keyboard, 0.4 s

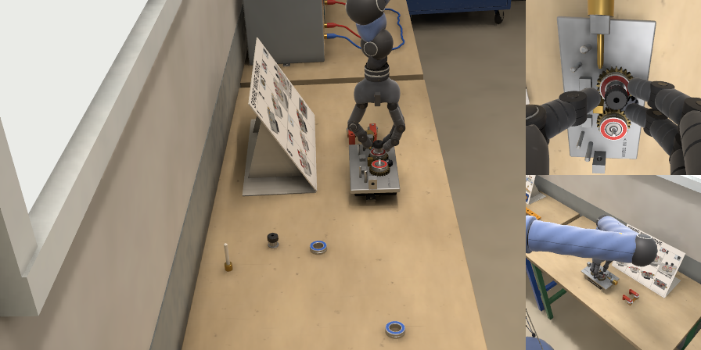R 205 1013 1775, -1 100 -1, 100 1 -9, 27, tips 0 -26 176, 15 24 178, -15 25 178. Base. Camera 1124, -4 52 85, 100 8 0

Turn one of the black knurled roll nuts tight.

> s2 i1 q41
